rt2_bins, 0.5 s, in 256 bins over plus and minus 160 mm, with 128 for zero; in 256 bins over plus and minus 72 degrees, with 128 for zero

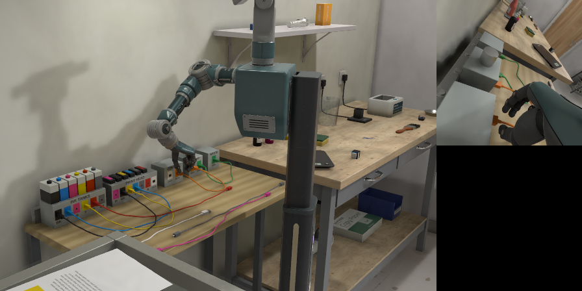R 391 -178 68, 0 -10 -99, -63 -77 8, 20, tips 15 29 124, 24 64 125, 6 64 125, -10 40 66, -22 39 60. Base. Camera -288 1610 746, 28 -92 -29, -96 -29 2

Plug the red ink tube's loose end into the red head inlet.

0 68 126 133 128 126 77 203 128 128 128 128 128 128 128 128 128 128 128 128 128 128 128 128 128 128
